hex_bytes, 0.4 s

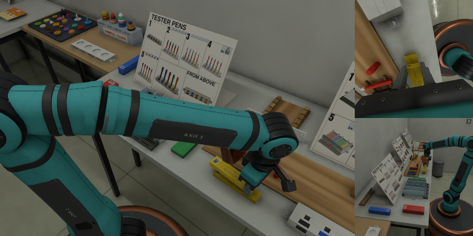R 172 687 442, -7 100 7, -73 -1 -69, 33. Base. Camera 734, -4 68 73, 100 5 0

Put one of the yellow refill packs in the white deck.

3A295F7AC7CC811C84FFF800800800
